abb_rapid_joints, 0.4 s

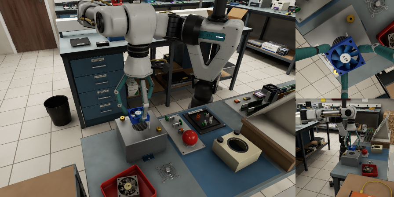R joints 113 38 -94 98 -79 93 -113, 529 -96 143, 6 0 -100, 99 -13 6, 62, tips 0 -39 199, 30 18 199, -34 19 199. Torso joints 275. Camera 924 178 531, -71 -43 -56, -51 86 0
MoveAbsJ [112.6,38.3,-94.1,97.9,-79.3,92.9,-113.1], vmax, fine, tool0;
g_MoveTo 62.0;
Set_thumb [0.0,-38.8,198.5];
Set_index [29.7,18.0,198.6];
Set_middle [-33.6,19.0,198.9];
Set_torso [275.2];

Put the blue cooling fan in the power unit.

MoveAbsJ [111.5,37.2,-94.4,95.7,-77.4,94.2,-115.0], vmax, fine, tool0;
g_MoveTo 47.1;
Set_thumb [0.0,-18.9,194.6];
Set_index [7.7,4.9,192.5];
Set_middle [-8.0,1.3,191.8];
